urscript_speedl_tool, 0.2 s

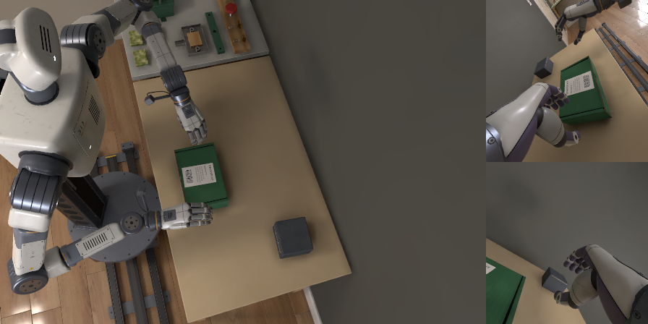R -32 1326 378, 76 64 12, 64 -77 10, 52, tips 15 13 124, 21 79 125, 4 79 125, -12 79 122, -27 81 109. L -90 1338 672, 2 100 -4, -53 4 84, 60, tips 15 -9 124, 21 -84 126, 4 -85 125, -12 -85 122, -27 -87 109. Base. Camera 2268, 7 92 39, 100 -8 0

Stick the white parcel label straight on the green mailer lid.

speedl(in_tool([-0.002, 0.003, 0.002, 0.00, 0.00, 0.00]), a=5) # right
rq_move(121) # right
set_thumb([0.000, 0.000, 0.000]) # right
set_index([0.000, 0.000, 0.000]) # right
set_middle([0.000, 0.000, 0.000]) # right
set_ring([0.000, 0.000, 0.000]) # right
set_little([0.000, 0.000, 0.000]) # right
speedl(in_tool([-0.061, 0.093, -0.021, 0.04, 0.01, -0.11]), a=5) # left
rq_move(95) # left
set_thumb([0.000, 0.000, 0.000]) # left
set_index([0.000, 0.000, 0.000]) # left
set_middle([0.000, 0.000, 0.000]) # left
set_ring([0.000, 0.000, 0.000]) # left
set_little([0.000, 0.000, 0.000]) # left
set_base([0.000, 0.000, 0.00])
